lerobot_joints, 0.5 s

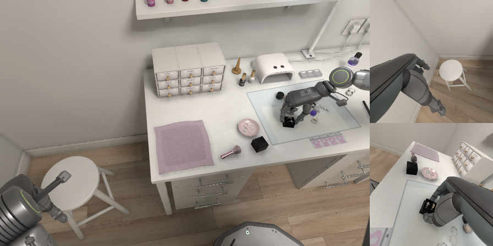R joints -27 52 95 93 -46 -52, 301 -536 24, -8 19 -98, 88 47 2, 23, tips 18 27 149, 18 83 150, 7 51 88, -12 48 79, -26 46 71. L joints 32 13 96 9 -90 10, 728 265 224, 0 0 -100, -100 0 0, 83, tips 18 13 147, 18 -124 148, 7 -52 89, -12 -47 79, -25 -47 71. Torso joints 843. Camera 341 170 818, 33 -45 -83, -81 -59 -1
{"right_j1.pos": -26.7, "right_j2.pos": 52.4, "right_j3.pos": 94.9, "right_j4.pos": 93.3, "right_j5.pos": -45.7, "right_j6.pos": -52.0, "right_grip.pos": 20, "right_thumb_x.pos": 18.1, "right_thumb_y.pos": 26.7, "right_thumb_z.pos": 148.5, "right_index_x.pos": 18.2, "right_index_y.pos": 83.1, "right_index_z.pos": 149.7, "right_middle_x.pos": 7.4, "right_middle_y.pos": 51.4, "right_middle_z.pos": 88.1, "right_ring_x.pos": -11.8, "right_ring_y.pos": 47.8, "right_ring_z.pos": 78.9, "right_little_x.pos": -25.6, "right_little_y.pos": 46.1, "right_little_z.pos": 70.9, "left_j1.pos": 32.0, "left_j2.pos": 12.7, "left_j3.pos": 95.8, "left_j4.pos": 9.1, "left_j5.pos": -89.6, "left_j6.pos": 10.0, "left_grip.pos": 73, "left_thumb_x.pos": 18.0, "left_thumb_y.pos": 12.9, "left_thumb_z.pos": 146.9, "left_index_x.pos": 18.0, "left_index_y.pos": -123.8, "left_index_z.pos": 147.6, "left_middle_x.pos": 7.3, "left_middle_y.pos": -51.7, "left_middle_z.pos": 88.5, "left_ring_x.pos": -11.8, "left_ring_y.pos": -47.5, "left_ring_z.pos": 78.9, "left_little_x.pos": -25.4, "left_little_y.pos": -46.6, "left_little_z.pos": 71.2, "t1.pos": 843.3}

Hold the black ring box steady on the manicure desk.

{"right_j1.pos": -26.7, "right_j2.pos": 52.4, "right_j3.pos": 94.9, "right_j4.pos": 93.3, "right_j5.pos": -45.7, "right_j6.pos": -52.0, "right_grip.pos": 5, "right_thumb_x.pos": 19.0, "right_thumb_y.pos": 38.6, "right_thumb_z.pos": 145.9, "right_index_x.pos": 19.3, "right_index_y.pos": 70.7, "right_index_z.pos": 147.1, "right_middle_x.pos": 7.5, "right_middle_y.pos": 51.5, "right_middle_z.pos": 81.4, "right_ring_x.pos": -11.8, "right_ring_y.pos": 47.8, "right_ring_z.pos": 73.5, "right_little_x.pos": -24.1, "right_little_y.pos": 48.0, "right_little_z.pos": 65.4, "left_j1.pos": 32.0, "left_j2.pos": 12.7, "left_j3.pos": 95.8, "left_j4.pos": 9.2, "left_j5.pos": -89.6, "left_j6.pos": 10.0, "left_grip.pos": 73, "left_thumb_x.pos": 17.9, "left_thumb_y.pos": 12.6, "left_thumb_z.pos": 147.0, "left_index_x.pos": 18.4, "left_index_y.pos": -124.1, "left_index_z.pos": 148.4, "left_middle_x.pos": 6.9, "left_middle_y.pos": -51.8, "left_middle_z.pos": 88.6, "left_ring_x.pos": -11.9, "left_ring_y.pos": -47.9, "left_ring_z.pos": 79.5, "left_little_x.pos": -25.4, "left_little_y.pos": -46.2, "left_little_z.pos": 71.3, "t1.pos": 843.3}
